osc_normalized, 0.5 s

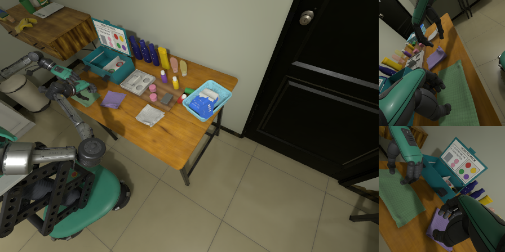R 501 -34 824, 14 5 -99, 93 34 15, 34, tips 15 22 125, 21 71 125, 4 71 125, -13 71 122, -27 73 109. L 524 158 781, 1 -3 -100, -21 98 -3, 35, tips 15 -22 124, 21 -71 125, 4 -72 125, -12 -72 122, -27 -74 109. Base. Camera 230 -888 1528, 42 30 -86, 48 -87 -7

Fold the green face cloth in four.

[0.000, 0.000, 0.000, 0.000, 0.000, 0.000, 0.30, 0.000, 0.000, 0.000, 0.000, 0.000, 0.000, 0.000, 0.000, 0.000, 0.000, 0.000, 0.000, 0.000, 0.000, 0.000, 0.023, -0.114, -0.192, 0.038, 0.009, -0.382, 0.27, 0.000, 0.000, 0.000, 0.000, 0.000, 0.000, 0.000, 0.000, 0.000, 0.000, 0.000, 0.000, 0.000, 0.000, 0.000, 0.000, 0.000, 0.000]
